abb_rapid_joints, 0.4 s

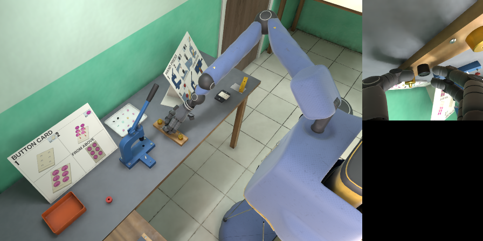R joints 106 26 -119 119 -24 -20 41, 717 156 36, 35 62 -70, -72 66 21, 36, tips 0 -30 158, 15 29 159, -15 29 160. Torso joints 551. Camera -38 702 1238, 47 -41 -78, -69 -73 -3
MoveAbsJ [105.8,25.7,-118.9,119.3,-23.6,-19.6,41.0], vmax, fine, tool0;
g_MoveTo 36.4;
Set_thumb [0.0,-29.6,158.0];
Set_index [15.2,29.4,159.5];
Set_middle [-15.2,29.2,159.5];
Set_torso [551.0];

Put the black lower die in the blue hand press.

MoveAbsJ [105.4,25.4,-118.9,119.0,-23.7,-20.1,41.4], vmax, fine, tool0;
g_MoveTo 37.6;
Set_thumb [0.0,-30.5,158.4];
Set_index [15.2,29.8,160.8];
Set_middle [-15.2,29.5,160.9];
